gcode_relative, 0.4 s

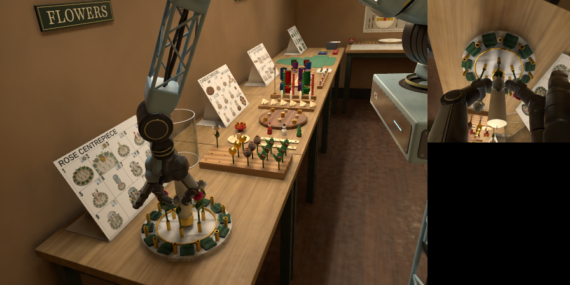R 698 61 158, 1 -25 -97, 100 4 0, 26, tips 0 -26 175, 30 111 168, 0 23 178, -30 109 169. Camera 377 817 692, 23 -88 -41, -97 -22 -7

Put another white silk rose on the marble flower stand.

G91 G1 X0.0 Y0.0 Z0.0 A0.0 B0.0 C0.0 S25.2
M100 (thumb) 0.0 -2.7 0.2
M100 (index) 0.0 -3.0 3.2
M100 (middle) 0.0 4.1 2.0
M100 (ring) 0.0 -4.4 3.4
